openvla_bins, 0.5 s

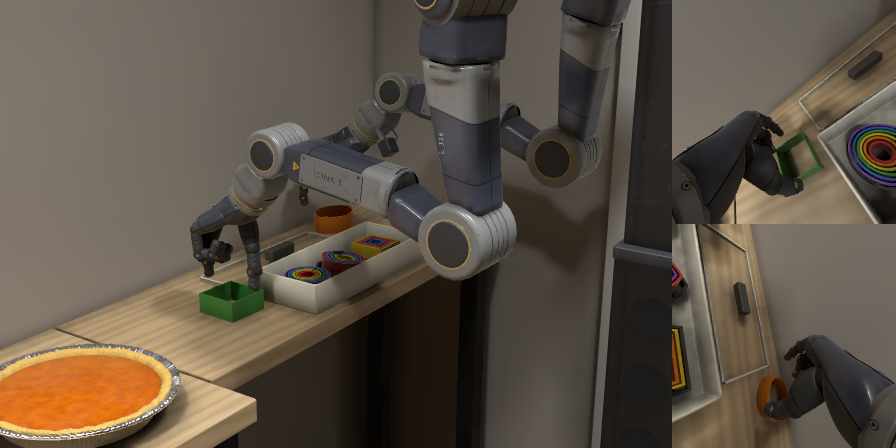R -11 -45 1900, -2 77 64, -100 3 -7, 50, tips 15 3 125, 15 91 125, 7 44 74, -10 41 66, -21 39 60. L -154 74 1585, 1 95 31, 78 18 -60, 50, tips 15 -2 124, 15 -92 125, 6 -44 74, -10 -40 66, -21 -39 60. Base. Camera 611, -1 -95 -31

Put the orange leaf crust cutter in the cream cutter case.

133 126 172 122 128 128 133 128 128 128 128 128 128 128 128 128 128 128 128 128 128 128 128 128 128 128 128 128 135 128 128 128 128 128 128 128 128 128 128 128 128 128 128 128 128 128 128
